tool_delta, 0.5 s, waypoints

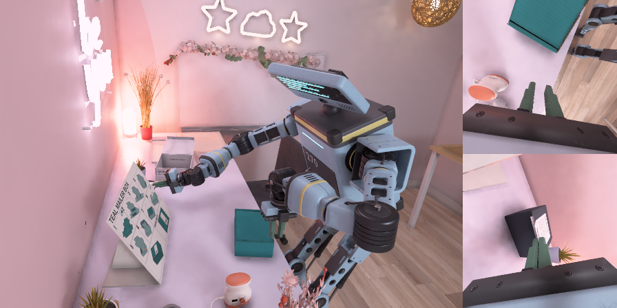R -324 752 1302, -94 33 11, -33 -94 4, 0. L 186 665 859, 0 100 0, 97 0 26, 20. Base. Camera 839, 2 40 92, 100 -5 0

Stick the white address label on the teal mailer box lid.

R500529499501500500499 L500500500 B500500500
